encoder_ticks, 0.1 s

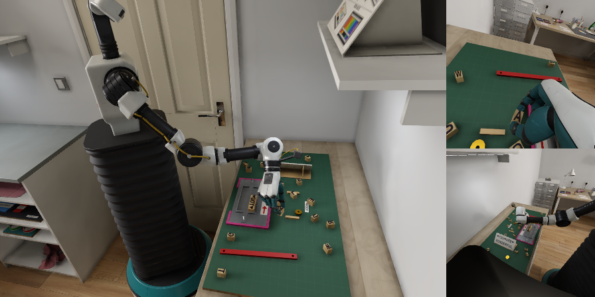R joints 32 20 56 -24 -98 132, 465 -538 72, 23 -26 -94, -75 -66 0, 10, tips 15 29 124, 15 64 125, 7 45 63, -10 42 56, -22 42 51. Torso joints 459. Base. Camera 118 -1195 789, 20 83 -52, 96 -28 -9
2413,2273,2684,1776,929,3547,10,15,29,124,15,64,125,7,45,63,-10,42,56,-22,42,51,459,0,0,2048

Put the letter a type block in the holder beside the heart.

2280,2276,2893,1783,970,3394,0,16,39,122,17,53,122,7,45,63,-10,44,55,-21,42,51,459,0,0,2048
